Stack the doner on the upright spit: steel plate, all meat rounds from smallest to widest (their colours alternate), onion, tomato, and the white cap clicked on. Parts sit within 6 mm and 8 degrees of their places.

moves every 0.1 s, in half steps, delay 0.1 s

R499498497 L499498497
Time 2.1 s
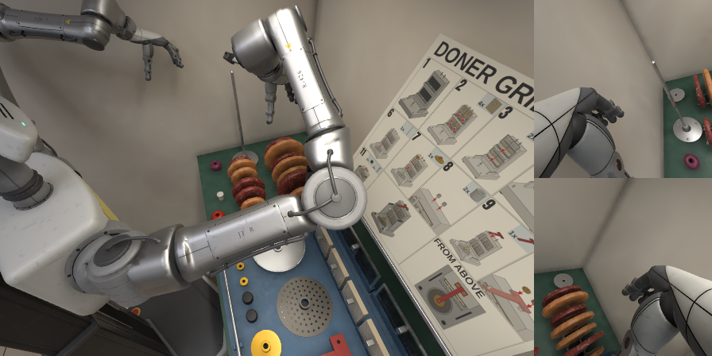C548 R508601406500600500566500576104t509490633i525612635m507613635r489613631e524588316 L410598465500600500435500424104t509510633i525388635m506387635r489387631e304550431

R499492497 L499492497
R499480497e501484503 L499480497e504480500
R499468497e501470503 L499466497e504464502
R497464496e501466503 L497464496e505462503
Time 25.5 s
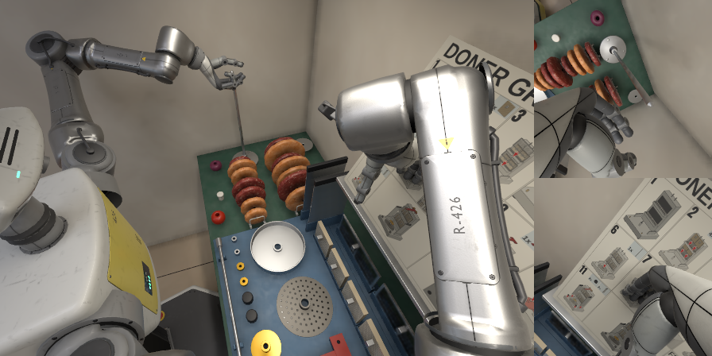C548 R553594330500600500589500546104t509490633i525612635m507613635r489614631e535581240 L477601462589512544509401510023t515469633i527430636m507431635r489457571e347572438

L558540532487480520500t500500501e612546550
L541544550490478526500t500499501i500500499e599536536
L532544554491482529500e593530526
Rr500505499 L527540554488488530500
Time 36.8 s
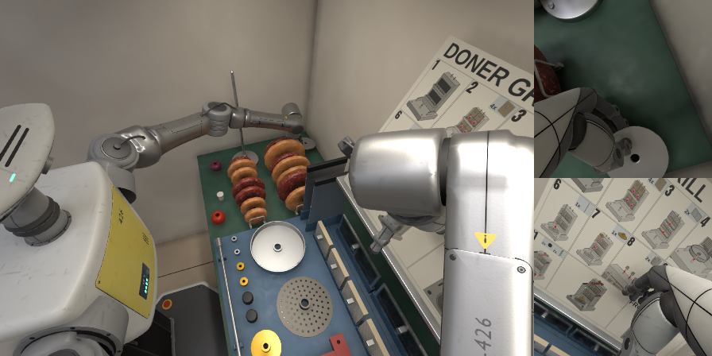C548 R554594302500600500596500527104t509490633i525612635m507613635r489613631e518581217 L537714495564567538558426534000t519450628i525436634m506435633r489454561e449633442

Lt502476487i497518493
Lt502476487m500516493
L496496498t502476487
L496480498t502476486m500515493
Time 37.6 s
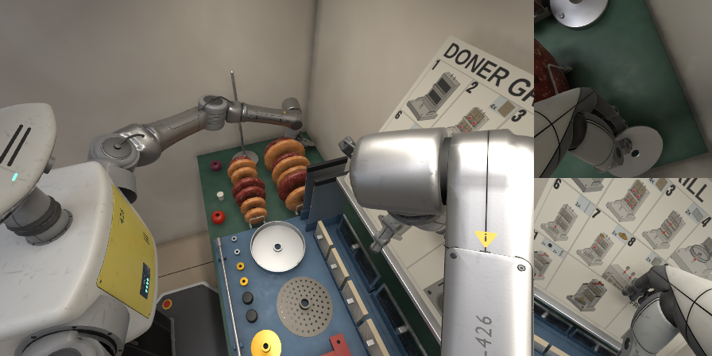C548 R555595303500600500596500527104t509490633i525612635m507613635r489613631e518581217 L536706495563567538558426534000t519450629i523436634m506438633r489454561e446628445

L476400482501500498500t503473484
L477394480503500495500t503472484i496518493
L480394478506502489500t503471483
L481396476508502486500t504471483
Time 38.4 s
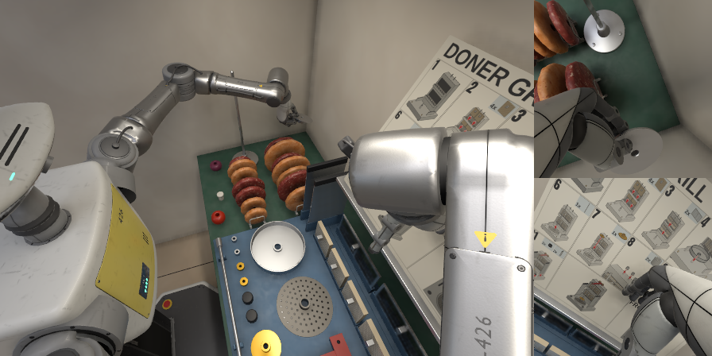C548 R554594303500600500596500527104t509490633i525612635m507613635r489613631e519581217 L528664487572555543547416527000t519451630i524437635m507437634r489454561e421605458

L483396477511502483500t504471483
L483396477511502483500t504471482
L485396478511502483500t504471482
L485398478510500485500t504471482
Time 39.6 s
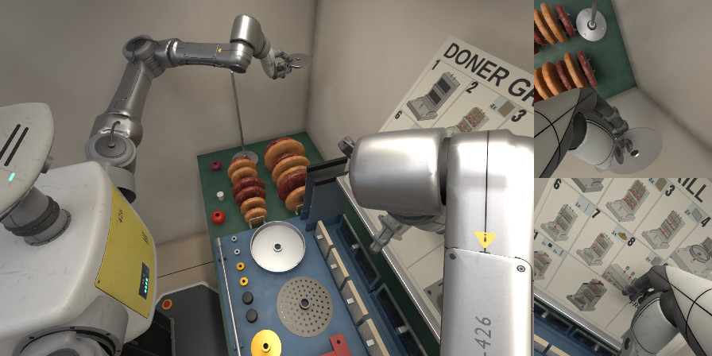C548 R555595303500600500596500527104t509490633i525612635m507613635r489613631e519581217 L518598477582514556518402500000t519450630i524437635m507437634r489454561e400583458

L478438486518502485500t504471482
L487466491510502490500t504471482
L496488495t504471482
Lt504470482
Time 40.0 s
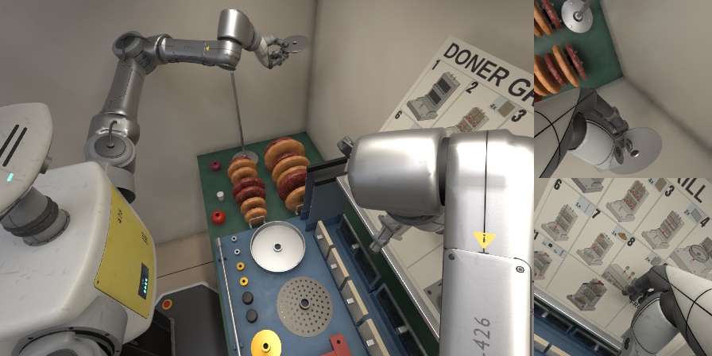C548 R554594302500600500596500527104t509490633i525612635m507613635r489613631e519581217 L514587475583501556509401489000t519450630i524437635m506437634r489454561e395580457

Lt504470481
Lt504470481 B499499501
Lt504470481 B492495508
Lt504470481m499514494 B480487521
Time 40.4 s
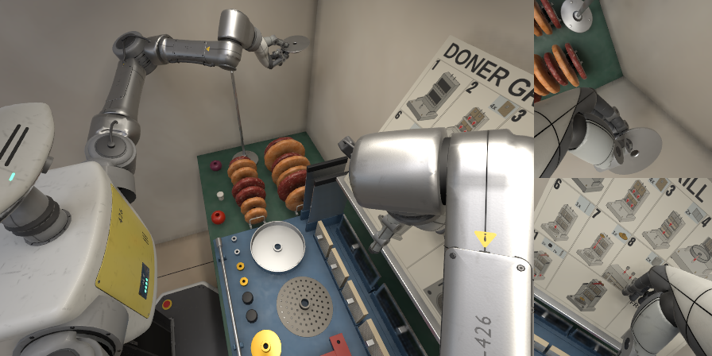C548 R554595303500600500596500527104t509490633i525612635m507613635r489613631e519581217 L514587475583501556509401490000t519450630i524437635m506437634r489454561e394580457

Lt504470481 B468479535
Lt504470481r500500499 B460473544
Lt504470481m500513494 B457471546
L500496496501502498500t504470481 B460472543
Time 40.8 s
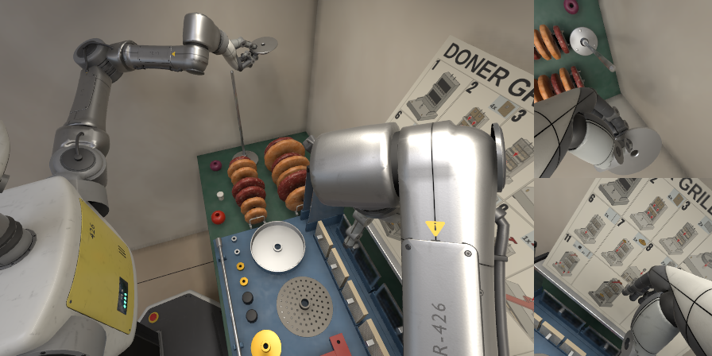C548 R541594307500600500593500538104t509490633i525612635m507613635r489613631e516581218 L482586473576501565510401490000t519450630i524436635m506438634r489454560e370580445

L509502500t504470481 B468478535
Lt504470481 B481487522
Lt504470481
Lt504470481
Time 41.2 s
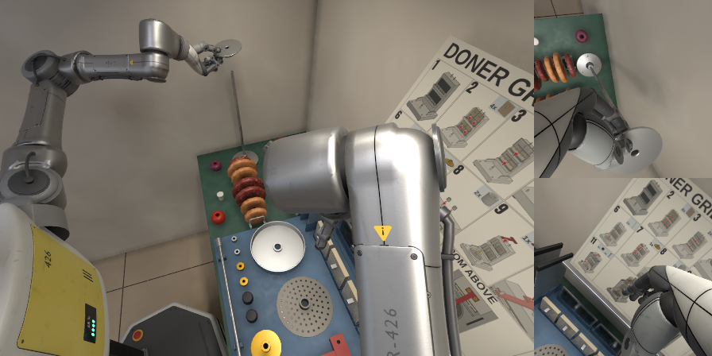C548 R532594308500600500589500546104t509490633i525612635m507613635r489613631e514581219 L458586469571501571510401491000t519450630i524437635m507438634r489454560e345581429

Lt505470481
Lt505470481
Lt505470481
L492490489t505470481
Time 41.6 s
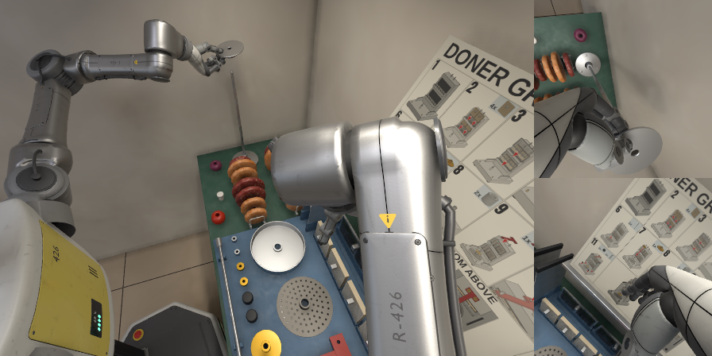C548 R533595310500600500589500546104t509490633i525612635m507613635r489613631e514581219 L460587471571501571510401491000t519450630i524437635m507437634r489454560e345580429

Lt505470481
Lt505470481
Lt505470481
Lt505470480
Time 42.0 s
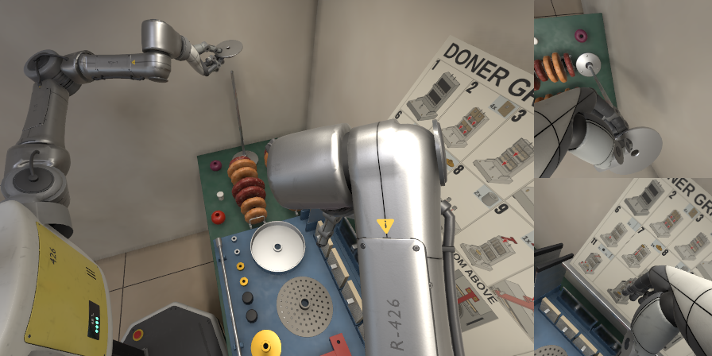C548 R532595309500600500589500546104t509490633i525612635m507613635r489613631e514581218 L459587470571501571510401491000t519450630i524436635m507437634r489454560e345580428

L497500494500500500500t505470480
L497516494496500503500t505470480
L499532497493500505500t505470481
L500542500490500506500t505470481
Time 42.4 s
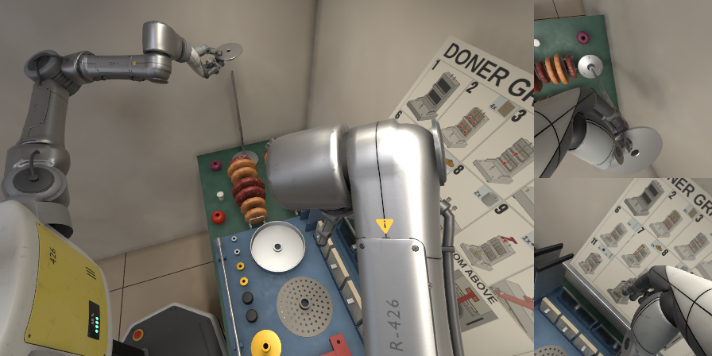C548 R532594309500600500589500546104t509490633i525612635m507613635r489613631e514581218 L459590470571504571512401493000t519450630i524436635m507437634r489454560e344580428

L500544500490500506500t505470481
L499538497491500504500t505470480
L497528496494500503500t505470480
L496512495496500503500t505470480
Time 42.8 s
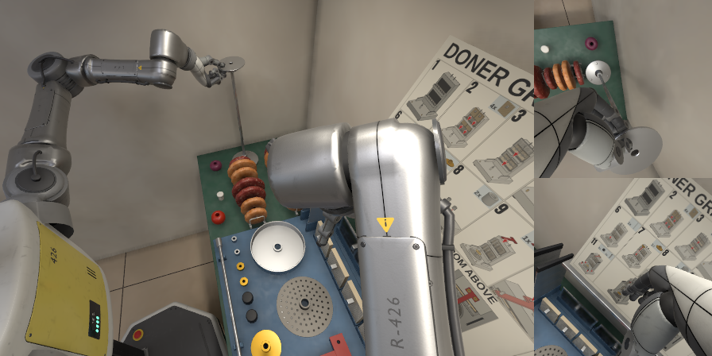C548 R532595309500600500589500546104t509490633i525612635m507613635r489613631e514581218 L460600470570512570516401501000t519450630i524436635m507437634r489454560e345582429

L497500496t505470480
Lt505470480
Lt505470480
Lt505470480
Lt505470480
L498494495t505470480
Lt505470480
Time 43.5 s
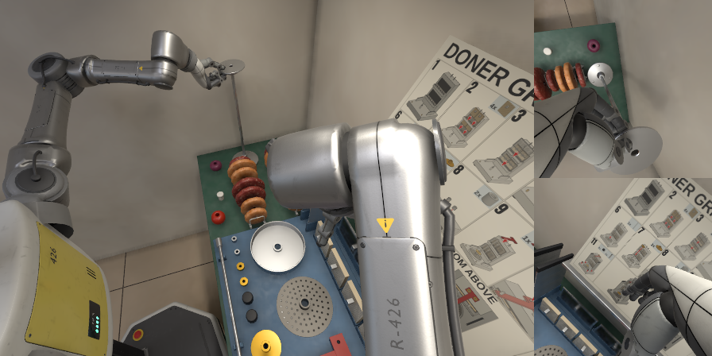C548 R532595309500600500589500546104t509490633i525612635m507613635r489613631e514581218 L459601470570514570517401502000t519450630i524436635m507437634r489454560e345582429

L497494496t505470480
Lt505470480
Lt505470480
Lt505470480
L500502496t505469480
L500510496t505469480
L499516497t505469480m499513494
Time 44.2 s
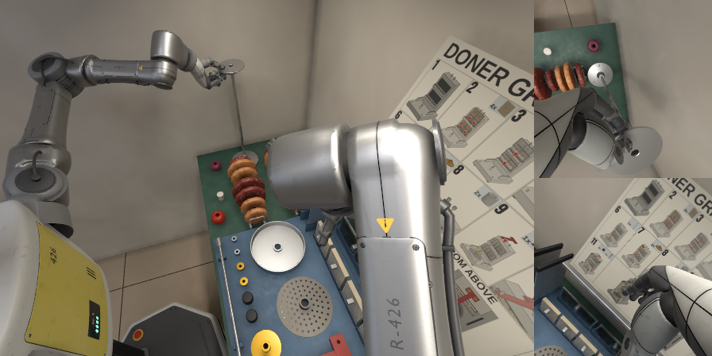C548 R532595309500600500589500546104t509490633i525612635m507613635r489613631e514581218 L459601470570513570517401502000t519450630i524436635m507437634r489454560e345582429

L499520497t505469480
L497522496t505469480
L497526496t504473484i498516494m500511496
L497544496t502488495i500507498m500504499
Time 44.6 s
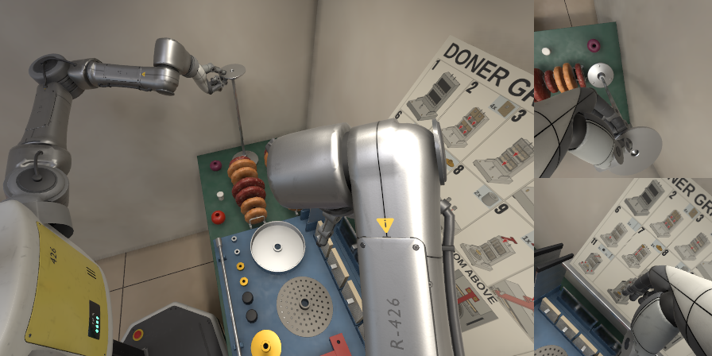C548 R532595309500600500589500546104t509490633i525612635m507613635r489613631e514581218 L459606470570513570517401502000t519450630i524436635m506437634r489454560e345583429

L497564496499502497500t500501500i501500500m501500500
L496584498497504496500i500499500m500499500
L496596500497504496500t500500499
L498602499499504497500t500500499i499500499m499500499
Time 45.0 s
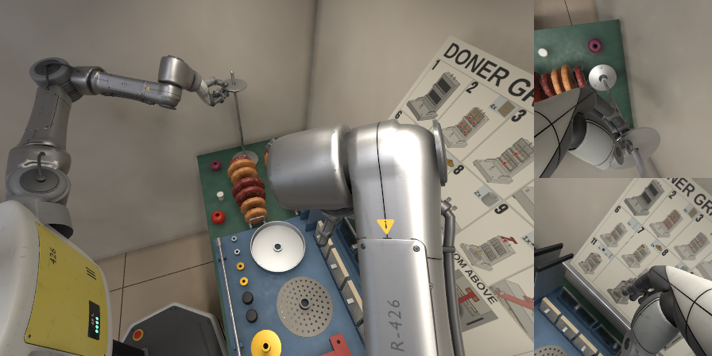C548 R532594309500600500589500546104t509490633i525612635m507613635r489613631e514581218 L459620470571513569515401503001t518452631i525434636m507435635r489454560e343586429

L498604499499506497500t500501499i499499499m499499499
L497602496497506496500
L496602498497504496500i499498500
L496602498497504496500t499505502i502498500m501497501r500502505
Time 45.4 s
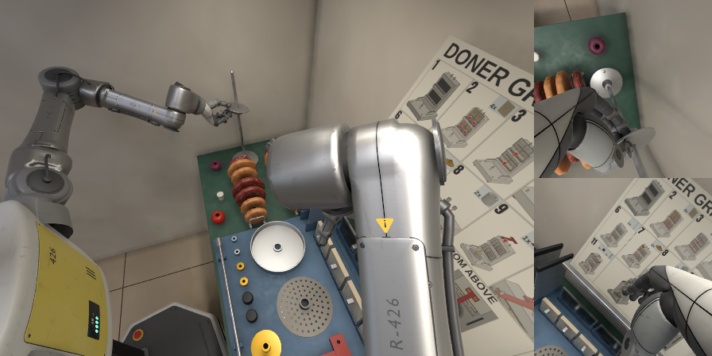C548 R532595309500600500589500546104t509490633i525612635m507613635r489613631e514581219 L459643470574513566513401504004t518454630i524433635m506433634r489454560e343594431

L495602497499504497500t498510504i502499500m501499501r500503511
L495602497499504497500t498503502i501503499m500502499r500502509
L496602498497504496500t500494499i499507499m500506498r500500502
L496602498497504496500t501489496i499507498m500507497r500500497
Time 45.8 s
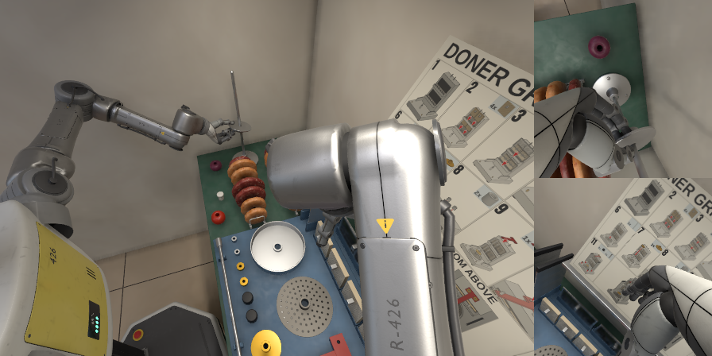C548 R532595309500600500589500546104t509490633i525612635m507613635r489613631e514581218 L458666470576512564511401505013t517461633i526431635m507431635r489457569e344606432

L495600497499504497500t499507502i501499501m500499502r500500502
L495594497499504497500t498512503i501497501
L496586498499504497500t497514504i501497502
L496568498499504497500t499505501r500500502
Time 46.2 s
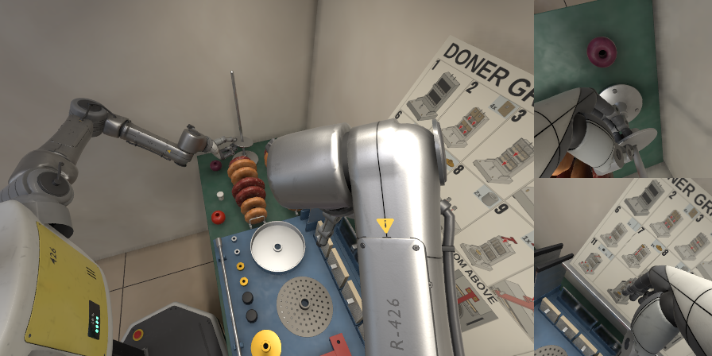C548 R532595309500600500589500546104t509490633i525612635m507613635r489613631e514581218 L458688470578511562509401506012t517461633i526433635m507433635r489457570e345621431

L497546496i500501500
L499536497t500498499
L499534497m500501499
L498536499
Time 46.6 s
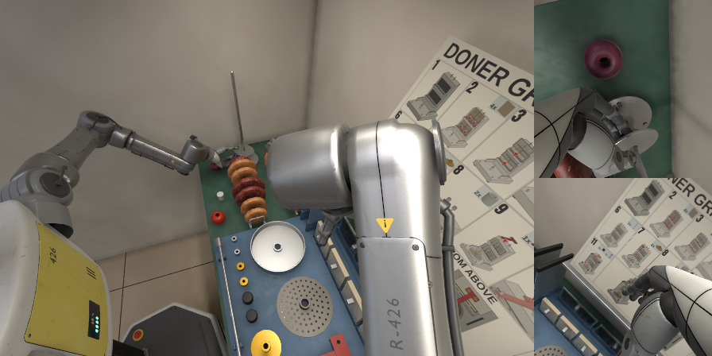C548 R532594309500600500589500546104t509490633i525612635m507613635r489613631e514581218 L457701470579510560508400506018t516466634i526433636m507432636r489457571e345631429

L499534497m500502499
L499520497i499502499
hold
hold
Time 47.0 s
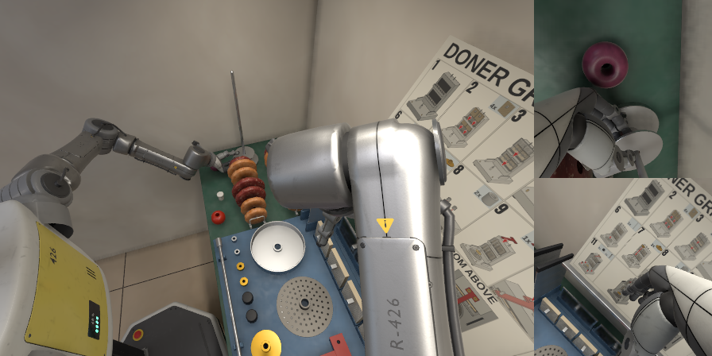C548 R532594309500600500589500546104t509490633i525612635m507613635r489613631e514581218 L457708470579510560508401506015t516465634i526433635m507435635r489457572e346637428

Li500499500m501499500
Lm501498500
L492498493497500505500
L484496487491500513500m500497501
L478492481484500521500
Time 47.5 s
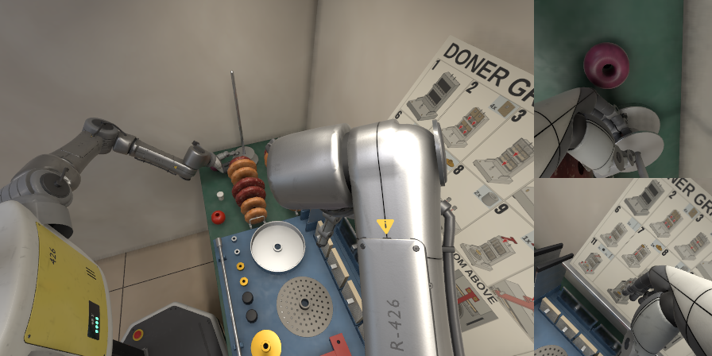C548 R532595309500600500589500546104t509490633i525612635m507613635r489613631e514581219 L457708470579512560510401507015t516465634i525433635m507435635r489457572e347635428

L473486478481498526500
L476454482481498526500
L484416484481500522500t500502501i500498501m500499500
L496402475480494519500t499506501i500495501m500495500
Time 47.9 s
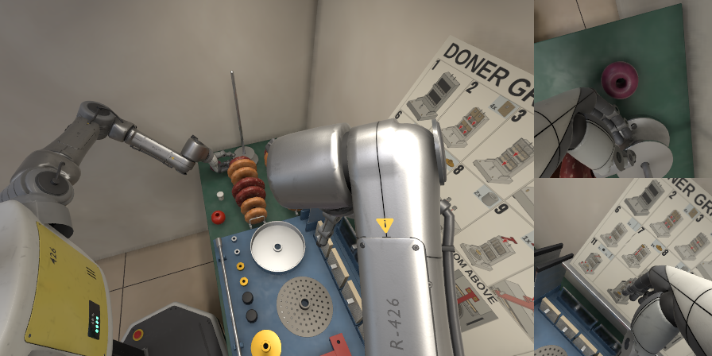C548 R532595309500600500589500546104t509490633i525612635m507613635r489613631e514581218 L452705466575532558526405520016t516465634i525433635m507433636r489457572e349620432

L511406460481484517500t499509500i500492500m500492500
L523414446481476514500t498510500i500490500m500489500
L531422440482472513500t498511500i500489500m500489500
L535428437483470511500t498511500i500488500m500489500
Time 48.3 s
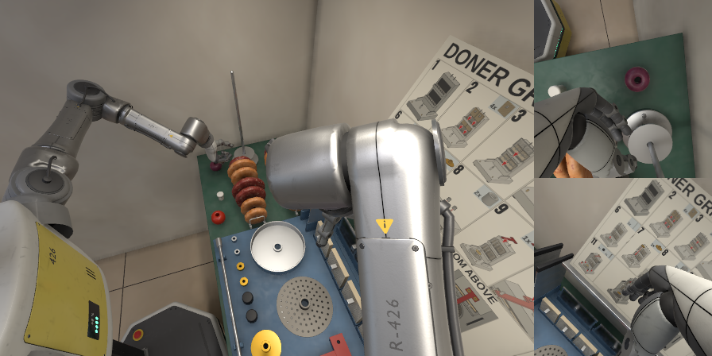C548 R532594309500600500589500546104t509490633i525612635m507613635r489613631e514581218 L453686459564549559534413535032t515473634i525426635m507425636r489457572e352604433

L536430435484468509500t498511500i500488500m500489500
L534432434484468507500t498511499i500488500m500489500
L533436436484468507500t498512499i500489500m500489500
L529446439489466508500t498512500i500489500m500489500e565492502
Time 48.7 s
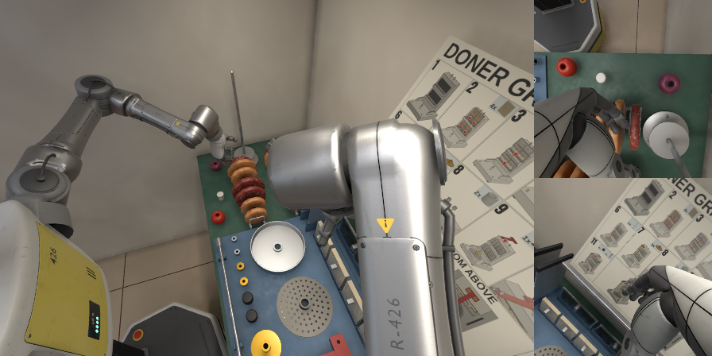C548 R532595309500600500589500546104t509490633i525612635m507613635r489613631e514581219 L459673446546560565529420553059t512486635i525411636m507411636r489457572e362601434

L527456442492466507500t498512500i500489500m500489500e569496499
L526470448493466505500t498511500i500489500m500488500e568502497
L525482459493464505500t498510499m500488499
L525488468491464504500t499509499i500494500m500490500
